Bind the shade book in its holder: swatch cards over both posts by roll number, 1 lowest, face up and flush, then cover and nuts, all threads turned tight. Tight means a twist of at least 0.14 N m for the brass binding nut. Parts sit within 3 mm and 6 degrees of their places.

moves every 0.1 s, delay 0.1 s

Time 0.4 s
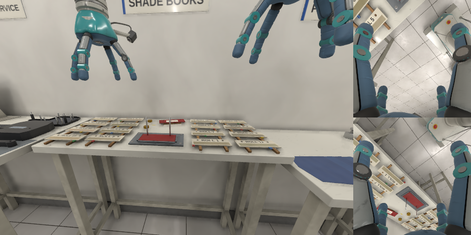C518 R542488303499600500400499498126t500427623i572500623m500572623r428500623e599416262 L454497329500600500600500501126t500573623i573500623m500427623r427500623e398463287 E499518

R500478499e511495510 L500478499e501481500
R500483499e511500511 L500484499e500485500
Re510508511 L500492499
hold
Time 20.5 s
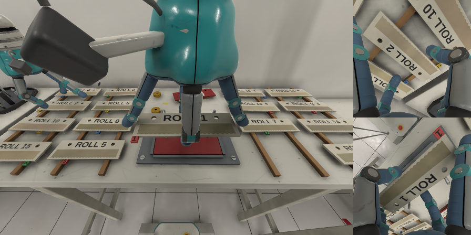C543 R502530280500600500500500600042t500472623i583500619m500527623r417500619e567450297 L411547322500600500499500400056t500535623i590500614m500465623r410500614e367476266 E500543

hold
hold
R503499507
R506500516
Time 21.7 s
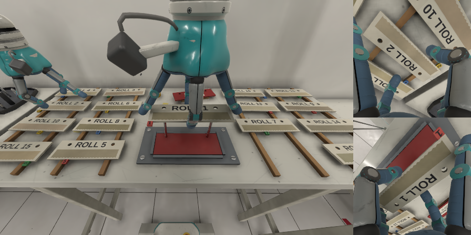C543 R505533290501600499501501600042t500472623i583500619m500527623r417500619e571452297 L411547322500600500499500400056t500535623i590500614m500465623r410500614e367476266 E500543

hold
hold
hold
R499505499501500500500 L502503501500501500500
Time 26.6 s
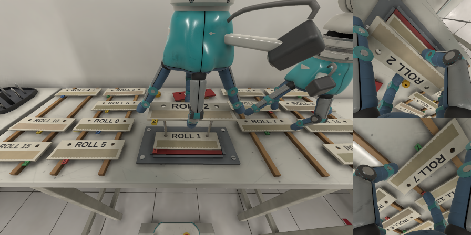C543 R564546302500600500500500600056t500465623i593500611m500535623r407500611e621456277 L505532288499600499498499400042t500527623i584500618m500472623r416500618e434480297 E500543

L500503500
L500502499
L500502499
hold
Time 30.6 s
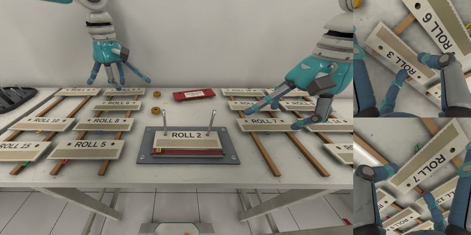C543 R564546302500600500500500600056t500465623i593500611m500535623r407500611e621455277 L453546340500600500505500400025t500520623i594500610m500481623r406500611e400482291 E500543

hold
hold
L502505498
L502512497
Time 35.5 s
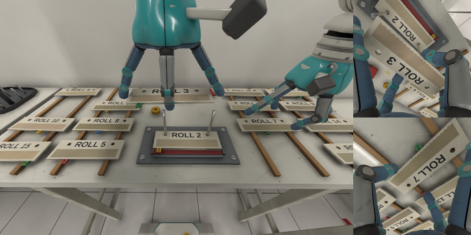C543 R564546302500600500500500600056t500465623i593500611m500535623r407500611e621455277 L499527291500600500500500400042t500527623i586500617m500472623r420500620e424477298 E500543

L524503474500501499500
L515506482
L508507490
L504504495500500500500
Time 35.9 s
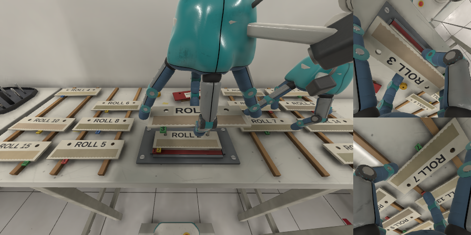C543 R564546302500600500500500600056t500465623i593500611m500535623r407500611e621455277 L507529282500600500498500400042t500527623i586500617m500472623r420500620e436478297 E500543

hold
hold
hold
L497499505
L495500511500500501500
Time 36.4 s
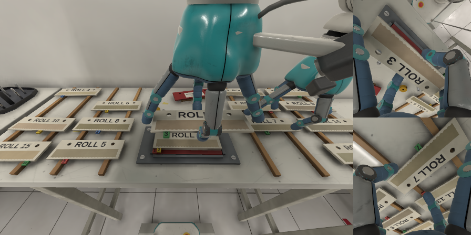C543 R564546302500600500500500600056t500465623i593500611m500535623r407500611e621455277 L508530281500600500498500400042t500527623i586500617m500472623r420500620e437479297 E500543

L493500515
L493501515500501501500
L496502510
L498503504
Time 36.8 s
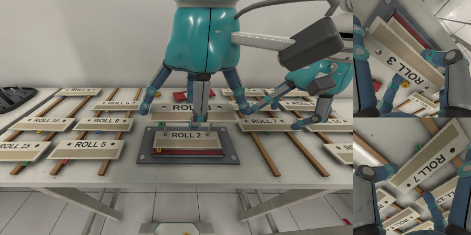C543 R564546302500600500500500600056t500465623i593500611m500535623r407500611e621455277 L506531287499600500498500400042t500527623i586500617m500472623r420500620e434479297 E500543

L499502501
L499502500
L499502500501500500500
L500502499
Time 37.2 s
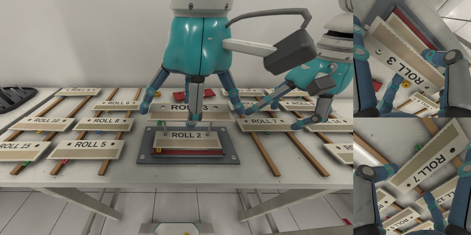C543 R564546302500600500500500600056t500465623i593500611m500535623r407500611e621455277 L505533289499600500498500400042t500527623i586500617m500472623r420500620e434479297 E500543

hold
hold
hold
L500505499
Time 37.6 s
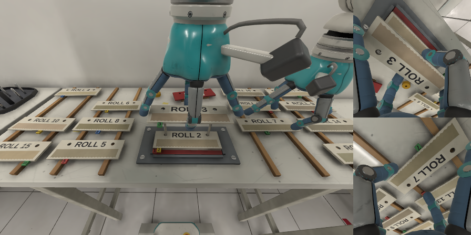C543 R564546302500600500500500600056t500465623i593500611m500535623r407500611e621455277 L505534289499600500498500400042t500527623i586500617m500472623r420500620e434480297 E500543

L500513499500499501500
L500520499
L500524499
L499524499
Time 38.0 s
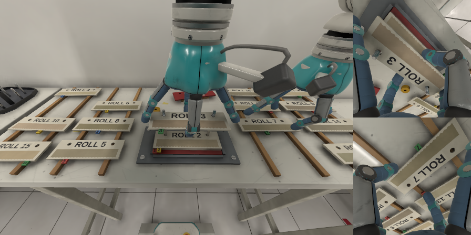C543 R564546302500600500500500600056t500465623i593500611m500535623r407500611e621455277 L505539289498600500498500400042t500527623i586500617m500472623r420500620e434482297 E500543

L499523499
L500518499
L500512500
L500506499
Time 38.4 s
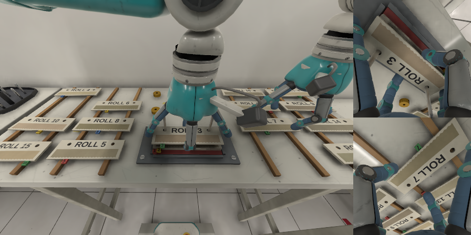C543 R564546302500600500500500600056t500465623i593500611m500535623r407500611e621455277 L505549289498600500498500400042t500527623i586500617m500472623r420500620e434488295 E500543

L500502499t500495499m500507498
Lt500498500m500502500
L500497499t500501500m500499500
L500490499t500502500m500498500e498499500
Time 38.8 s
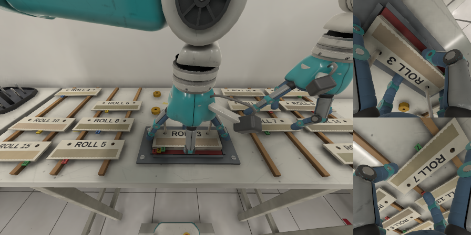C543 R564546302500600500500500600056t500465623i593500611m500535623r407500611e621455277 L505551289498600500498500400042t500528623i586500617m500472623r420500620e434489295 E500543

L500481500t500503500m500497500
L500468500t500504500m500496500
L499457500t500495500i510500491m500505500r483500488
L491455504500499500500t500489500m500510500
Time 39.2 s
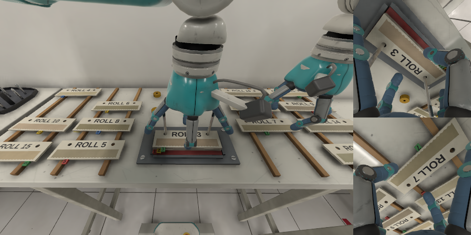C543 R564546302500600500500500600056t500465623i593500611m500535623r407500611e621456277 L505546289498600500498500400048t500530623i586500617m500469624r420500620e434486296 E500543

L482460509t500497499i508500493m500505499r488500491
L469474516t500494497i500500501m500511496r500500499
L458489522t500499499i502500499m500502499r498500498
L453497524t500495500i500500501m500505499r499500500
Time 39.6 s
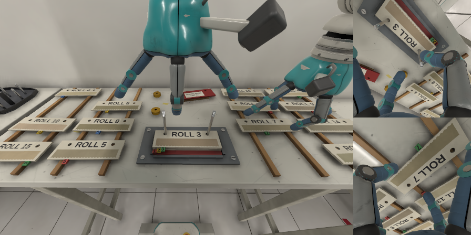C543 R564546302500600500500500600056t500465623i593500611m500535623r407500611e621456277 L500528292498600500499500400035t500525623i595500609m500476623r405500610e426476298 E500543

L453499524500499499500t500495499i496500503m500506498r502500502
L453501524i495500504m500506498r505500504
L453504525t500502501i502500498m500497501r499500499
L454508525t500500501i502500498m500500501r496500497
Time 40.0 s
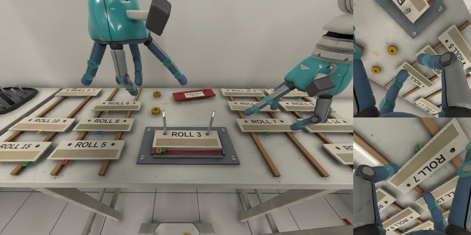C543 R564546302500600500500500600056t500465623i593500611m500535623r407500611e621456277 L480527302499600500500500400023t500519621i593500612m500483621r407500611e405475294 E500543

L454510524t500501502i504500496m500497503r494500494
L455511523t500499500i502500498m500501500r496500497
L455513523500499500500t500501501i502500498m500498501r497500497
L455513524
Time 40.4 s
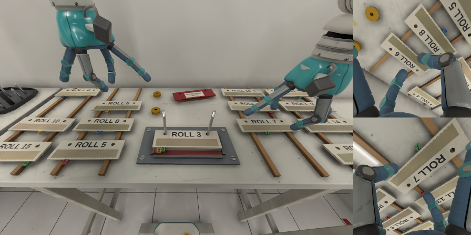C543 R564546302500600500500500600056t500465623i593500611m500535623r407500611e621456277 L457532315500600500500500400025t500519623i595500609m500481623r406500610e390475287 E500543

L455513524m500499501
L455513523
L455512523
L456512523501499500500i500500501
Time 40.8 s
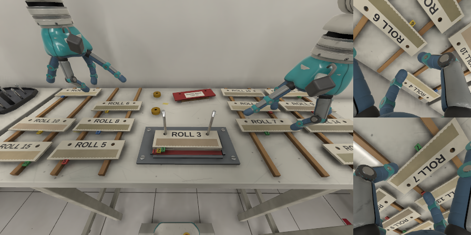C543 R564546302500600500500500600056t500465623i593500611m500535623r407500611e621456277 L437539326500600500501500400027t500520623i596500608m500480623r404500608e381476281 E500543

L457512522
L462510520
L468508516
L477506511
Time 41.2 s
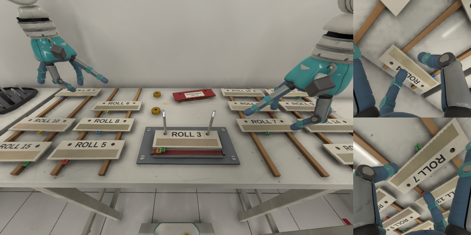C543 R564546302500600500500500600056t500465623i593500611m500535623r407500611e621456277 L421544335500600500502500400026t500520623i596500608m500480623r404500608e377477278 E500543

L485503507
L493501504i500500499
hold
Li501500499
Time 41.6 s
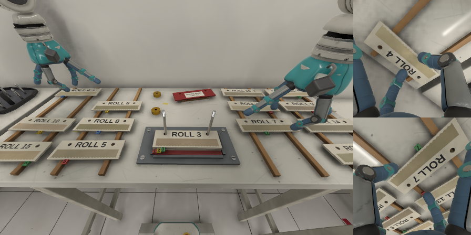C543 R564546302500600500500500600056t500465623i593500611m500535623r407500611e621456277 L412546340500600500502500400026t500520623i596500609m500480623r404500608e377478277 E500543

hold
L500499499
L501505498
L501512498
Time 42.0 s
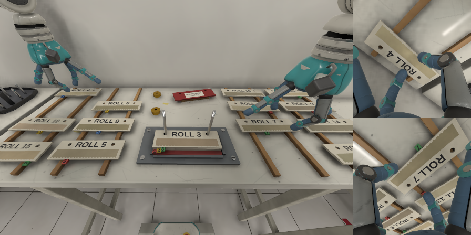C543 R564546302500600500500500600056t500465623i593500611m500535623r407500611e621456277 L412547340500600500502500400026t500520623i597500608m500480623r404500608e377478277 E500543

L500514498
L500511498500501500500
L500506496
L501502493
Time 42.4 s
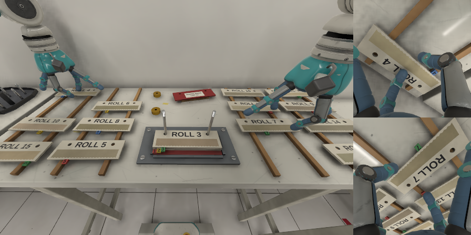C543 R564546302500600500500500600056t500465623i593500611m500535623r407500611e621456277 L412552340500600501501501400026t500520623i596500608m500481623r404500608e378481277 E500543

L500502490m500499501
L499501488m500498501
L499501490
L500500493
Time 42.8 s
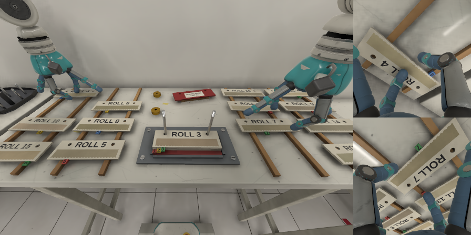C543 R564546302500600500500500600056t500465623i593500611m500535623r407500611e621456277 L412552337500600501501501400025t500520623i596500608m500482622r404500608e376481275 E500543

L500497496
L500493499t500504500m500493502
L500491504t500512500m500484501
L500491509m500487500
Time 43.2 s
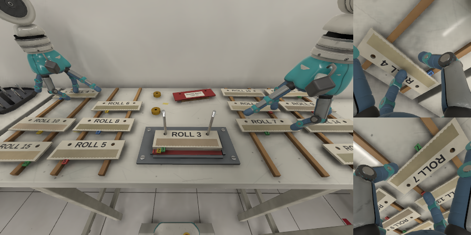C543 R564546302500600500500500600056t500465623i593500611m500535623r407500611e621456277 L412551335500600500501500400032t500523624i596500608m500477624r404500608e375480275 E500543

L500493510m500492499
L500494509m500498499
L500496505
hold
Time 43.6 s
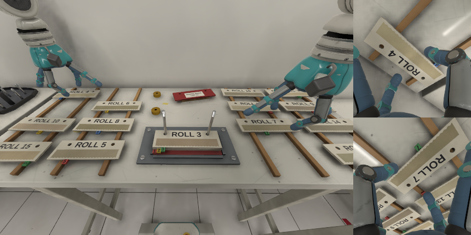C543 R564546302500600500500500600056t500465623i593500611m500535623r407500611e621456277 L412548340500600500501500400051t500532623i596500608m500467623r404500608e377479277 E500543

hold
L499501501
L500505502
L500509501
L500510500500499500500
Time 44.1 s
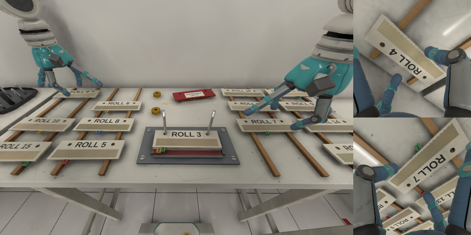C543 R564546302500600500500500600056t500465623i593500611m500535623r407500611e621456277 L412550340500600500501500400051t500532623i596500608m500468623r404500608e378480278 E500543

L500509500
L500506500501500500500t500495500m500504500
L500502499t500494499m500505500
L500500498t500494499
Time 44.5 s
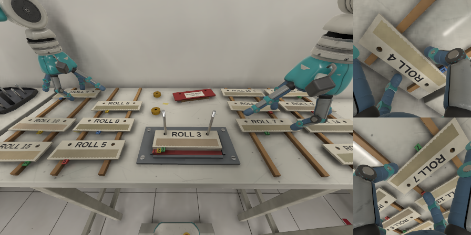C543 R564546302500600500500500600056t500465623i593500611m500535623r407500611e621456277 L412554341500600501502501400049t500531623i596500608m500468623r404500608e379482278 E500543

L500499498t500496500m500505500
L500497499t500497499i499500501m500505499r501500501
L501490499t500495498i495500504m500509497r504500503
L503482497r505500504
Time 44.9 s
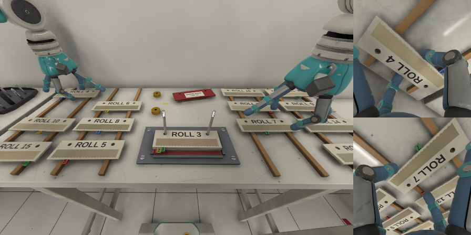C543 R564546302500600500500500600056t500465623i593500611m500535623r407500611e621456277 L412554341500600501502501400043t500527623i596500608m500471624r404500608e379482278 E500543

L515475490t500493498i495500504m500510497r505500504
L529473482i495500504r505500504
L538477476i495500504r505500504
L543480474i494500504r506500504
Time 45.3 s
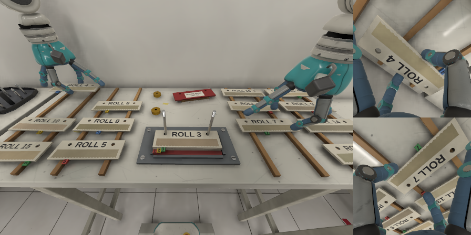C543 R564546302500600500500500600056t500465623i593500611m500535623r407500611e621456277 L419545337500600501502501400042t500527623i590500613m500472623r409500613e377478277 E500543

L545482472i494500504r506500504
L545483472i495500503r506500503
L546483472499501499500i495500503r505500503
L545483472
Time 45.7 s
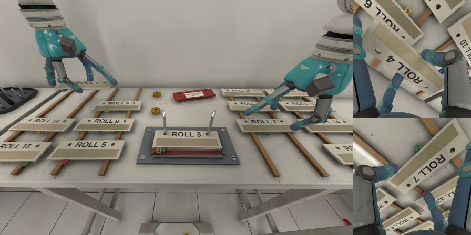C543 R564546302500600500500500600056t500465623i593500611m500535623r407500611e621456277 L437538325500600501502501400042t500527623i584500618m500472623r416500617e380476280 E500543

L545482472i497500502r503500502
L545483472
L546484472500501500500
L546487471
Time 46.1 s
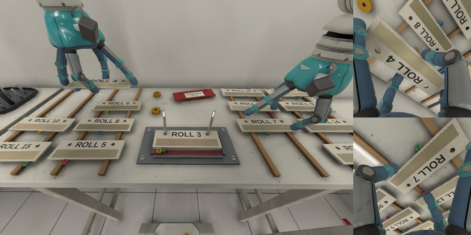C543 R564546302500600500500500600056t500465623i593500611m500535623r407500611e621456277 L457531313500600501501501400042t500527623i580500620m500472623r420500620e389475287 E500543

L547492471
L547496470
L547497471499501500500i501500499
L546498471
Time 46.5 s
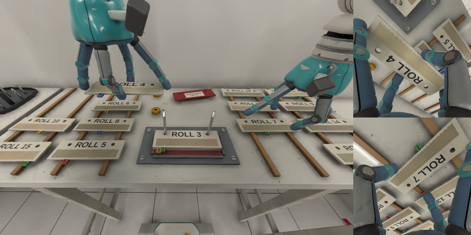C543 R564546302500600500500500600056t500465623i593500611m500535623r407500611e621456277 L477527300500600501500501400042t500527623i580500620m500472623r421500620e405475294 E500543

L546499471500501499500
L545500471i499500500
L540501474
L533504479
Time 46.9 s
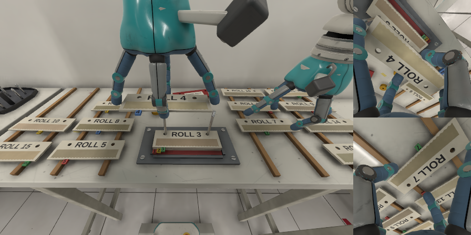C543 R564546302500600500500500600056t500465623i593500611m500535623r407500611e621456277 L497527288500600500499500400042t500527623i580500620m500472623r421500620e425477298 E500543

L522506486
L513507492
L505504496
L501501498
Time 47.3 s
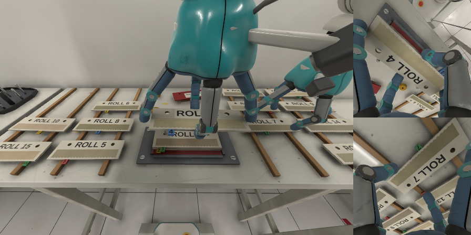C543 R564546302500600500500500600056t500465623i593500611m500535623r407500611e621456277 L508530281500600500499500400042t500527623i579500620m500472623r421500620e437479297 E500543

hold
hold
L497499505
L494499512
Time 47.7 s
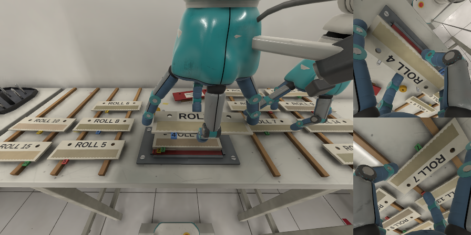C543 R564546302500600500500500600056t500465623i593500611m500535623r407500611e621456277 L508531281500600500498500400042t500527623i579500620m500472623r421500620e437479297 E500543

L493500515499500499500
L493501514
L495501510500501499500
L497501505
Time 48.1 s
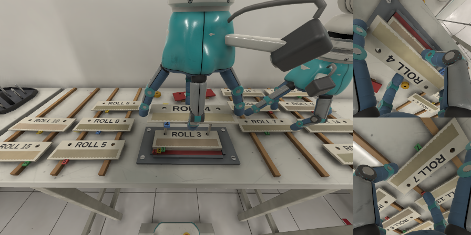C543 R564546302500600500500500600056t500465623i593500611m500535623r407500611e621456277 L506531287501600499498499400042t500527623i579500620m500472623r421500620e433479297 E500543

L499502501
L500502500
L500502499
L500503499
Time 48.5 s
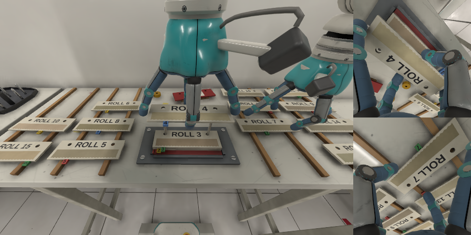C543 R564546302500600500500500600056t500465623i593500611m500535623r407500611e621456277 L505533288502600499498499400042t500527623i579500620m500472623r421500620e432480297 E500543

hold
hold
hold
L499504499
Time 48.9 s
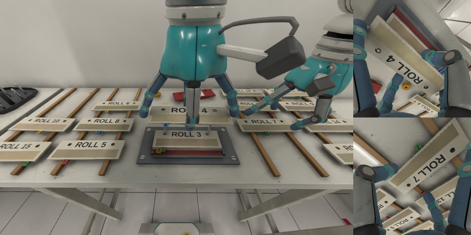C543 R564546302500600500500500600056t500465623i593500611m500535623r407500611e621456277 L505534288502600499498499400042t500527623i579500620m500472623r421500620e432480297 E500543

L499512499500499500500
L499519499
L500522499
L500523499e499517496
